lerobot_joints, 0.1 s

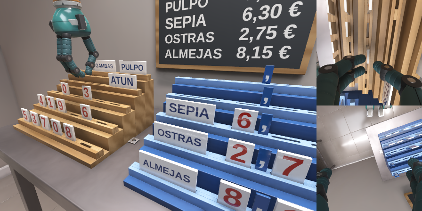R joints 123 53 -66 80 118 -115 -27, 422 -121 417, 0 0 -100, 0 100 0, 126, tips 0 -75 146, 12 74 147, -12 74 147. L joints 106 117 -99 110 -78 81 28, 334 520 177, 9 3 -100, 96 27 9, 12, tips 0 15 145, 12 -14 147, -12 -14 146. Torso joints 483. Base. Head 45 19. Camera 174 66 221, 67 67 -32, 71 -71 0
{"right_j1.pos": 122.8, "right_j2.pos": 53.1, "right_j3.pos": -66.4, "right_j4.pos": 80.4, "right_j5.pos": 118.2, "right_j6.pos": -114.7, "right_j7.pos": -26.8, "right_grip.pos": 100, "right_thumb_x.pos": 0.0, "right_thumb_y.pos": -74.9, "right_thumb_z.pos": 145.6, "right_index_x.pos": 11.5, "right_index_y.pos": 73.6, "right_index_z.pos": 146.7, "right_middle_x.pos": -11.5, "right_middle_y.pos": 73.6, "right_middle_z.pos": 146.7, "left_j1.pos": 106.0, "left_j2.pos": 117.0, "left_j3.pos": -99.5, "left_j4.pos": 109.9, "left_j5.pos": -77.7, "left_j6.pos": 80.9, "left_j7.pos": 27.7, "left_grip.pos": 10, "left_thumb_x.pos": 0.0, "left_thumb_y.pos": 15.2, "left_thumb_z.pos": 145.4, "left_index_x.pos": 11.5, "left_index_y.pos": -14.1, "left_index_z.pos": 146.7, "left_middle_x.pos": -11.5, "left_middle_y.pos": -14.2, "left_middle_z.pos": 146.4, "t1.pos": 482.7, "forward.pos": 0.0, "left.pos": 0.0, "turn_left.pos": 0.0, "pan.pos": 44.9, "tilt.pos": 18.6}

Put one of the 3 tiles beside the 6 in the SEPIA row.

{"right_j1.pos": 122.8, "right_j2.pos": 53.1, "right_j3.pos": -66.5, "right_j4.pos": 80.4, "right_j5.pos": 118.1, "right_j6.pos": -114.7, "right_j7.pos": -26.8, "right_grip.pos": 100, "right_thumb_x.pos": 0.0, "right_thumb_y.pos": -74.9, "right_thumb_z.pos": 145.6, "right_index_x.pos": 11.5, "right_index_y.pos": 73.6, "right_index_z.pos": 146.8, "right_middle_x.pos": -11.5, "right_middle_y.pos": 73.6, "right_middle_z.pos": 146.8, "left_j1.pos": 105.8, "left_j2.pos": 117.1, "left_j3.pos": -99.4, "left_j4.pos": 109.7, "left_j5.pos": -77.8, "left_j6.pos": 81.0, "left_j7.pos": 27.5, "left_grip.pos": 10, "left_thumb_x.pos": 0.0, "left_thumb_y.pos": 14.9, "left_thumb_z.pos": 145.5, "left_index_x.pos": 11.5, "left_index_y.pos": -14.2, "left_index_z.pos": 146.7, "left_middle_x.pos": -11.5, "left_middle_y.pos": -13.9, "left_middle_z.pos": 146.3, "t1.pos": 482.6, "forward.pos": 0.0, "left.pos": 0.1, "turn_left.pos": 0.0, "pan.pos": 44.9, "tilt.pos": 18.6}
